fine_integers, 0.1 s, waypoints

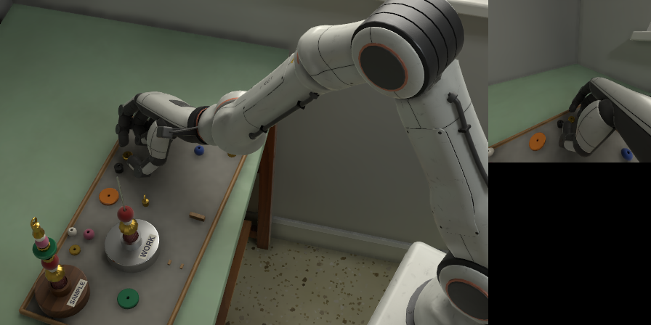R 719 -19 30, 40 43 -81, 81 -58 10, 13, tips 24 42 155, 25 91 157, 9 61 105, -14 57 94, -31 56 85. Base. Camera 102 588 1144, 30 -51 -80, -86 -52 0
71850,-1909,3029,-24833,-13291,-8582,1299,2417,4185,15472,2478,9083,15654,926,6146,10503,-1428,5685,9374,-3060,5563,8467,0,0,0

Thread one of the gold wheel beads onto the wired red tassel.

71847,-1878,3100,-24829,-13326,-8605,1300,2427,4173,15466,2436,8922,15513,922,6157,10555,-1434,5684,9417,-3029,5565,8480,13,0,0
